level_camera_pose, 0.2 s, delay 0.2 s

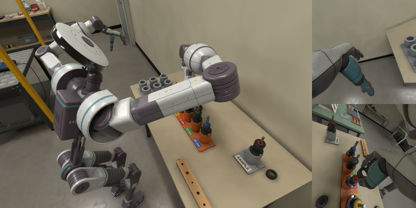R 147 678 809, 0 100 0, -14 0 -99, 40, tips 22 28 153, 34 88 155, 9 88 154. L -395 586 1423, 0 100 0, -75 0 -66, 119, tips 22 14 152, 30 -130 154, 6 -130 154. Camera 916, -7 68 73, 99 10 0
R537669452500600500486500401040t500500500i500500500m500500500 L401646606500600500425500434119t500500500i500500500m500500500

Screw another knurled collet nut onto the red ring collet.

R537684452500600500486500401025t502531492i498484496m499485495
